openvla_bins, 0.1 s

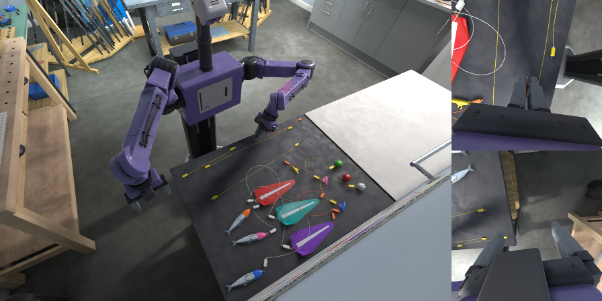R -242 159 700, -1 59 81, -83 44 -33, 94. L 160 -66 1041, -30 69 65, -49 -70 51, 11. Base. Camera 934, 1 -59 -81

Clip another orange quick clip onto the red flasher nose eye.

128 128 128 128 128 128 255 145 138 119 129 128 129 0 128 128 128
